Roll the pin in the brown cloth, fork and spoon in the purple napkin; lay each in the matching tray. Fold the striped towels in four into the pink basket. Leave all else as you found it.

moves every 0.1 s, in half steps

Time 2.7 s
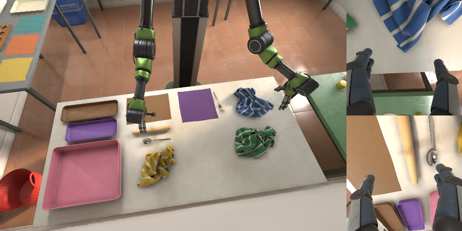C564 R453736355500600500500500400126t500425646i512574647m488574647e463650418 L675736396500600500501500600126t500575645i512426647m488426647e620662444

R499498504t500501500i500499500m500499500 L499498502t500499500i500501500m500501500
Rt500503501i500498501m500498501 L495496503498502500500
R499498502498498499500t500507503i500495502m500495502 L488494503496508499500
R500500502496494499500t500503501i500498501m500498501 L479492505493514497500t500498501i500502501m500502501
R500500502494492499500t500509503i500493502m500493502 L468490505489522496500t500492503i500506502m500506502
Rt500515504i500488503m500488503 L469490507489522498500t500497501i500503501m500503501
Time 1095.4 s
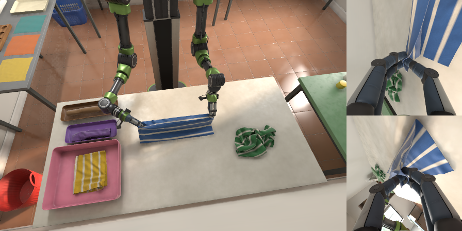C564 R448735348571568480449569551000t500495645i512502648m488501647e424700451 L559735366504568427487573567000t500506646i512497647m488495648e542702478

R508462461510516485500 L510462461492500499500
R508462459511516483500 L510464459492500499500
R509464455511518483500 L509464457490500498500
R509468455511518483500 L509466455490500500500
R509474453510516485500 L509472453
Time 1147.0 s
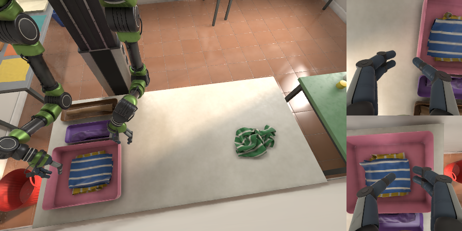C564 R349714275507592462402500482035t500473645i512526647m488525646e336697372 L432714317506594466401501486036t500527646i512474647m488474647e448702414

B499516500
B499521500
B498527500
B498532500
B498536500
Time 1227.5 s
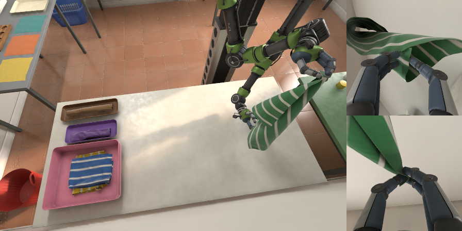C564 R619604336499482402595469504000t500497646i512504647m488506647e589672427 L617719343513437423511578438020t500519645i512482646m488482647e643675442

hold
hold
hold
hold
hold
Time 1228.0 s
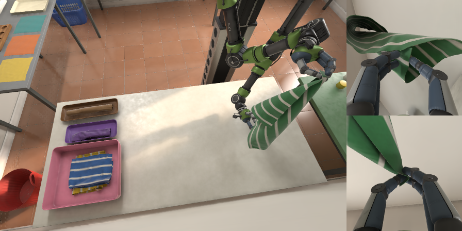C564 R619604336499482402595469504000t500497646i512504647m488506647e589672427 L617719343513437423511578438020t500519645i512482646m488482647e643675442

hold
hold
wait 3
L500498500t500499500
L500498498t500499500
L501496496t500497499i500503499m500503499
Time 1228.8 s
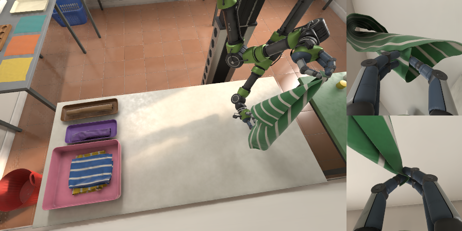C564 R619604336498482402595469504000t500497646i512504647m488506647e589672427 L617719343513437423511578438020t500519645i512482646m488482647e643674441

L501496494498500502500t500498500i500502500m500502500
L501496494t500497499i500502499m500503499
L499494496t500499501i500501501m500501501
L498492498t500497499i500503499m500503499
L498490500t500492497i500506498m500506498
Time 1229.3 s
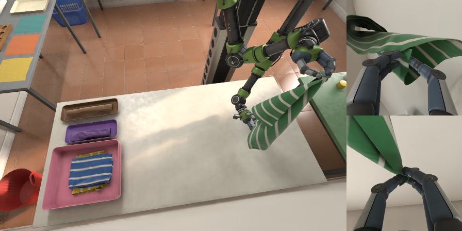C564 R619604336498482402595469504000t500497646i512504647m488506647e589672427 L617718342513437424510577437014t500516645i512485646m488485646e642674440

L500490500t500488495i500510497m500510497
L500488500t500492497i500507498m500507498
L500490500t500504502i500497501m500497501
L500494502t500503502i500498501m500498501
hold
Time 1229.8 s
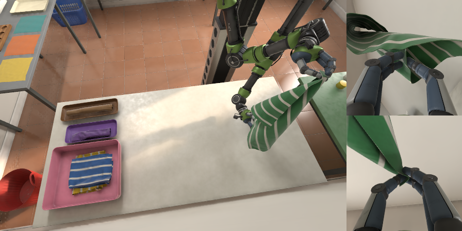C564 R619604336499482402595469504000t500497646i512504647m488506647e589672427 L617716341513437424510577438004t500510643i512490645m488490645e644675442

Lt500505502i500496502m500496502
hold
Lt500505502m500496501
hold
hold
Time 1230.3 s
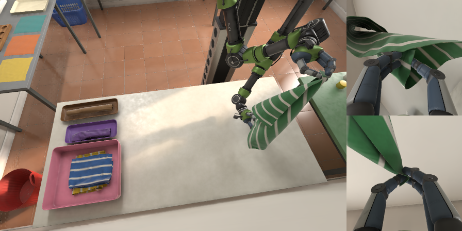C564 R619604336498482402595469504000t500497646i512504647m488506647e589672427 L617716341513437424510577438012t500515645i512486647m488486646e644675442

hold
hold
hold
hold
hold
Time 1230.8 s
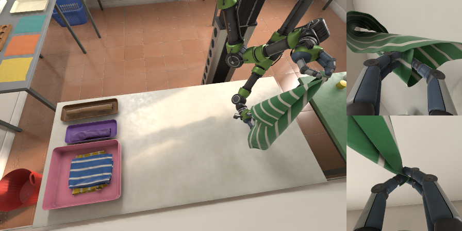C564 R619604336498482402595469504000t500497646i512504647m488506647e589672427 L617716341513437424510577438013t500516646i512486647m488485646e644675442

hold
hold
hold
hold
hold
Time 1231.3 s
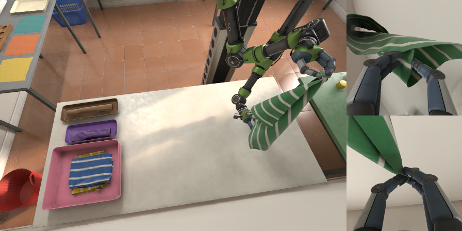C564 R619604336498482402595469504000t500497646i512504647m488506647e589672427 L617716341513437424510577438013t500516646i512486647m488485646e644675442

hold
hold
hold
hold
hold
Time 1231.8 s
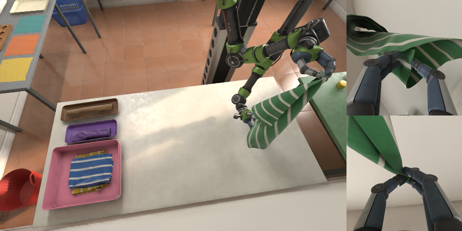C564 R619604336498482402595469504000t500497646i512504647m488506647e589672427 L617716341513437424510577438013t500516646i512486647m488485646e644675442

hold
hold
hold
hold
hold
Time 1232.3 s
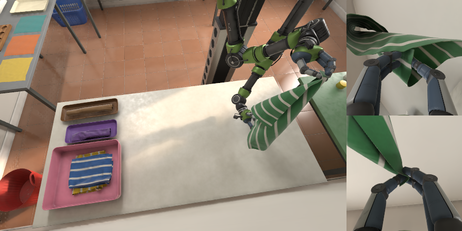C564 R619604336498482402595469504000t500497646i512504647m488506647e589672427 L617716341513437424510577438013t500516646i512486647m488485646e644675442

hold
hold
hold
hold
hold
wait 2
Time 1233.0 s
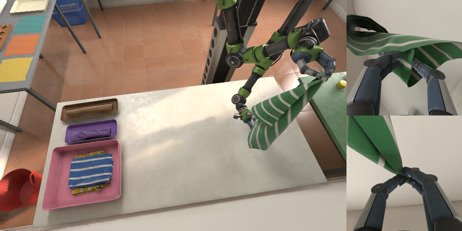C564 R619604336498482402595469504000t500497646i512504647m488506647e589672427 L617716341513437424510577438013t500516646i512486647m488485646e644675442

hold
hold
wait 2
Lt500495500i500505500m500505500
L499496504
L499494504t500495500i500505500
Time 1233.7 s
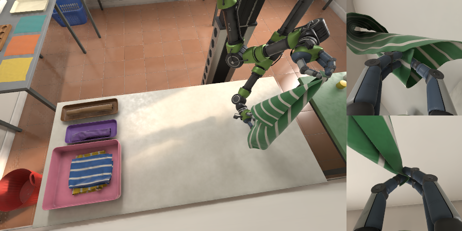C564 R619604336499482402595469504000t500497646i512504647m488506647e589672427 L617716341513437424510577438007t500512646i512489647m488488647e644675442

L499494506t500495500i500505500m500505500
Lt500495500i500505500m500505500
Lt500495500i500505500m500505500
Lt500495500i500505500m500505500
Lt500494500i500506500m500505500
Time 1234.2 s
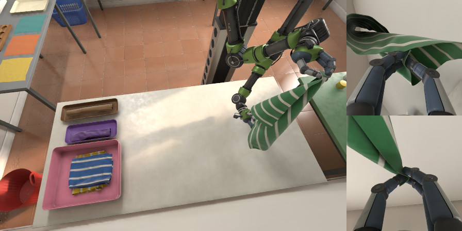C564 R619604336499482402595469504000t500497646i512504647m488506647e589672427 L617716342513437424510577438000t500507646i512494647m488494647e645675443

Lm500506499
Lt500494497i500506497m500505498
Lt500486493i500512494m500511495
Lt500480489i500517492m500516493
Lt500479489i500518492m500517492
Li500517492
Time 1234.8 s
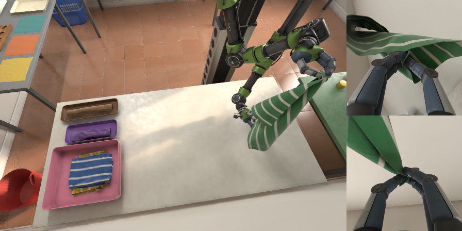C564 R619604336499482402595469504000t500497646i512504647m488506647e589672427 L617716342513437424510577438000t500505646i512496648m488495647e645675443

hold
hold
hold
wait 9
R495498503 L505494507502502502500
R489498502502500498500 L510490512501504504500
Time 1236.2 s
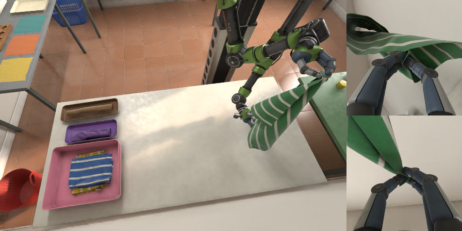C564 R619604336499482402595469504000t500497646i512504647m488506647e589672427 L617716342513437423510578438000t500505646i512496648m488495647e645676444

R483498503503498494500 L519482519505510507500
R477500502502496488500 L524474524507514509500
R469502501503496484500 L532468528508520512500
R465502500503494482500 L534464528508522513500
R462502500503492480500 L536462524510524516500
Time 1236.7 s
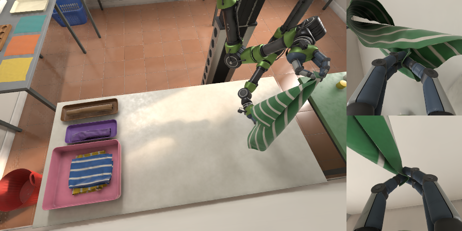C564 R614605336500484401592461506000t500497646i512504647m488506647e587672427 L623711346509442419498581441000t500505646i512496648m488495647e658681460

R460504497503492480500 L537460518511526518500
R456506497504490476500 L538458514513528520500
R454512496504488474500 L541458511514528523500
R450518496505488470500 L541456509516530523500
R446522495505488468500 L543454509516530523500
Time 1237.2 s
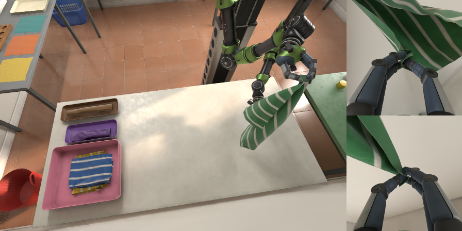C564 R605607335505487401583446511000t500497646i512505647m488506647e581675427 L631703348501451413474584453000t500505646i512496648m488496647e668681477

R444526495508488467500 L543452509516530523500
R444530495508488467500 L541454509517530521500
R444534495510488467500 L539452507515530521500
R444536495510488467500 L539452507515530521500
R444538495512488467500 L539454507513530520500
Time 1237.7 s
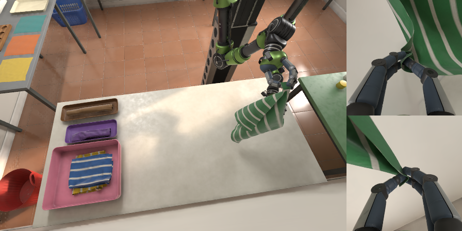C564 R594614333511491401566427514000t500497646i512505647m488506647e571677430 L640694349488461408452583471000t500504646i512496648m488496648e667679488

R446540497513490468500 L537454506513530518500
R450540498513492470500 L536456504512528516500
R452540498513492472500 L536458504510526514500
R456542499512492474500 L534460504510524514500
R458544497514494474500 L532462503510522514500
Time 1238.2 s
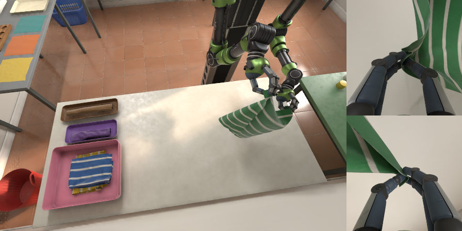C564 R583623332516497401548413511000t500497646i512505647m488506647e563679435 L648685350474467409439578489000t500504646i512496648m488496648e662680488

R458546497514494474500 L530462501510522514500
R460550497516494474500 L530464501512522514500
R460554499516494476500 L530462501514522514500
R462556500516496474500 L529462499514522512500
R462560500516496474500 L527464498516520513500
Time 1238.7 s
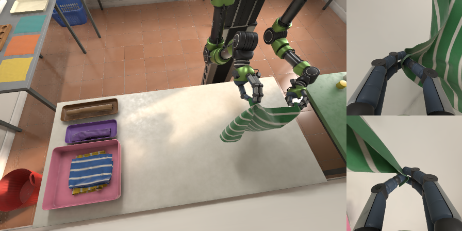C564 R575634331520504402531405502000t500497646i512505647m488506647e558681440 L654677350463473411431572507000t500504646i512495648m488496647e661681480

R464562500517496472500 L527464496518520513500
R464566500517498470500 L527464496520520512500
R465568500517498470500 L527464496520518512500
R466572498517498468500 L525466496523518510500
R465574500518498466500 L523466494523516508500
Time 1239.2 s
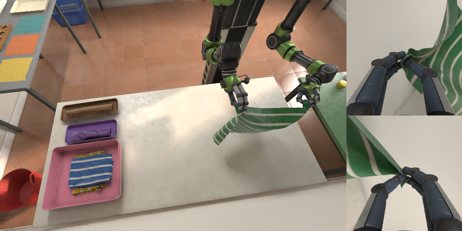C564 R568648330524512404510401490000t500497646i512505647m488505647e556681447 L659670349453482414427563527000t500504646i512495648m488496647e664681470

R467574501518500466500 L521468493523516506500
R471570501517500468500 L519470493523512506500
R477558502512502474500 L515476496520510503500
R483544503510502479500 L511480498514506502500
R491526503506502487500 L504488499508504501500
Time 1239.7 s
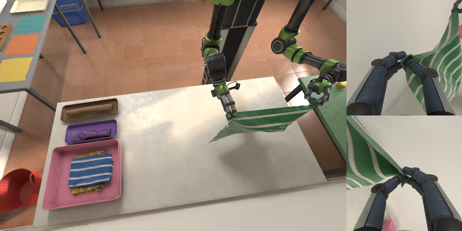C564 R562663330527517405488403480000t500497646i512505647m488505647e556681452 L663665347446494416428555543000t500504646i512495648m488497647e669681461

hold
L500498502
hold
hold
hold
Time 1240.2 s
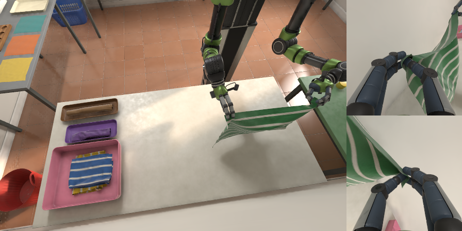C564 R562664330527517405486403478000t500497646i512505647m488505647e556681452 L663664347445495417428554544000t500504646i512495648m488497647e669681460

hold
hold
hold
hold
hold
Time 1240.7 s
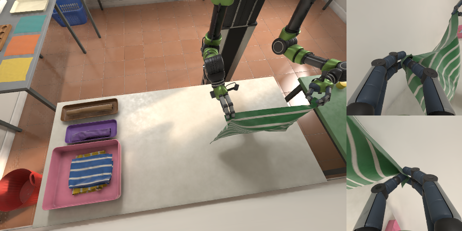C564 R562664330527517405486403478000t500497646i512505647m488505647e556681452 L663664347445495417428554544000t500504646i512495648m488497647e669681460

hold
hold
hold
hold
hold
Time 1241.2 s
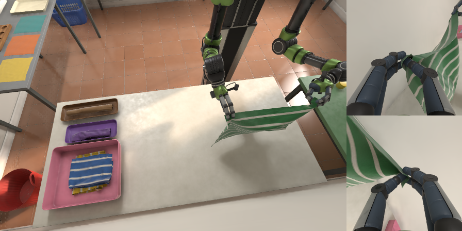C564 R562664330527517405486403478000t500497646i512505647m488505647e556681452 L663665347445495417428554544000t500504646i512495648m488497647e669681460

hold
hold
hold
hold
hold
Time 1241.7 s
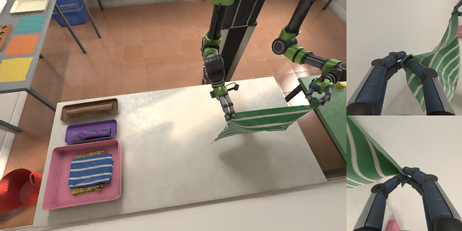C564 R562664330527517405486403478000t500497646i512505647m488505647e556681452 L663664347445495417428554544000t500504646i512495648m488497647e669681460

hold
R497502506500498498500 L501500506502500500500
R496504510 L501502508502500498500
R493508515501496496500 L500506514
R493510519503498496500 L499510520501500496500
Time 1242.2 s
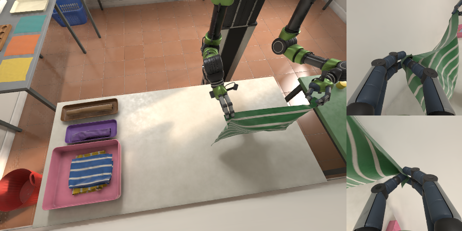C564 R561665331528517406485404478000t500497646i512505647m488505647e556681453 L663665348445496417429554544000t500504646i512495648m488497647e669681461

R492512523503498494500 L500512524501498494500
R492514525503498494500 L500512526501498494500
R490514525503496492500 L500512526501500494500
R490514525 L500514526501500494500
R492514525503498492500 L500514526501500494500
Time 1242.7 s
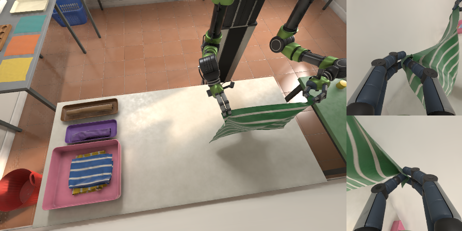C564 R560668336531518407482405475000t500497646i512505647m488505647e557681457 L663668353445499416431557544000t500504646i512495648m488497647e667681465

R492516525503498492500 L500514526501498494500
R490514525503498492500 L500514526503498494500
R490516525503498492500 L500514526503498494500
R490516525503498492500 L500512526503500494500
R492516525503498492500 L499514528501500494500
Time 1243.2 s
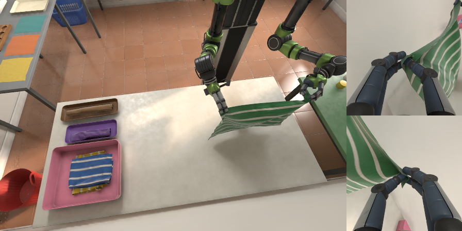C564 R558671340533519408477406473000t500497646i512505647m488505647e559681462 L664671357446502416432559544000t500504646i512495648m488496647e664681470

R492514525503498492500 L500514526501500494500
R492514525503500492500 L500514526503498494500
R490514523503500492500 L500512526503498494500
R490512523501500492500 L500512524503498494500
R493512519501500494500 L501510520
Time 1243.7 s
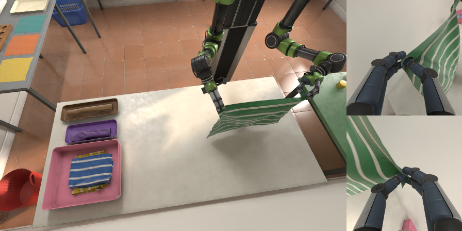C564 R556675345535519408472409471000t500497646i512505647m488505647e561680465 L664674363447506415435561545000t500504646i512495648m488496647e662681474

R495508515501500494500 L502508514501500496500
L500504510
hold
hold
R500500502
